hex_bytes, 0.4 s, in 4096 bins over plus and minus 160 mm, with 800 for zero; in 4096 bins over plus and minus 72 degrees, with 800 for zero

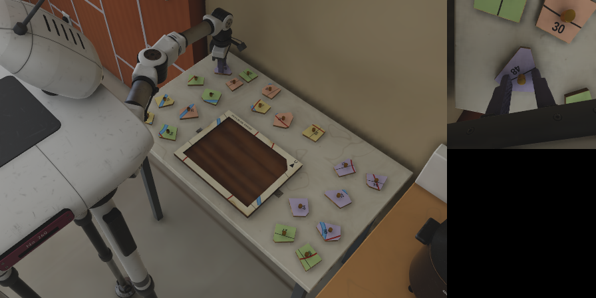R -19 1201 1277, 0 100 0, -26 0 -97, 30. Base. Camera 1223, -1 81 59, 100 1 0

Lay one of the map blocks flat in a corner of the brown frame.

7FC7F680B800800800FEF800800800
